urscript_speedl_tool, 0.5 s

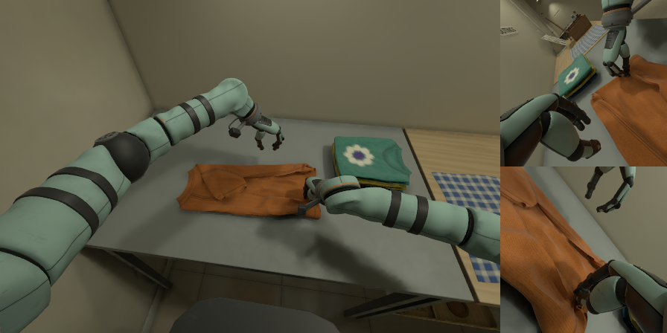R 165 577 335, -1 100 0, -7 0 100, 0, tips 12 42 101, 18 45 106, 3 45 105. L 49 494 471, 0 100 0, -100 0 -7, 26, tips 13 -20 104, 18 -59 105, 3 -59 105. Base. Head 8 46. Camera 596, -1 78 62, 100 1 0

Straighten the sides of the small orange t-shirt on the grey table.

speedl(in_tool([0.000, 0.001, 0.000, 0.00, 0.00, 0.00]), a=5) # right
rq_move(225) # right
set_thumb([-0.001, -0.025, 0.006]) # right
set_index([0.001, 0.015, 0.003]) # right
set_middle([0.001, 0.011, 0.003]) # right
speedl(in_tool([0.000, 0.000, 0.000, 0.00, 0.00, 0.00]), a=5) # left
rq_move(175) # left
set_thumb([0.000, 0.000, 0.000]) # left
set_index([0.000, 0.000, 0.000]) # left
set_middle([0.000, 0.000, 0.000]) # left
set_base([0.000, 0.000, 0.000])
set_head([0.00, 0.00])
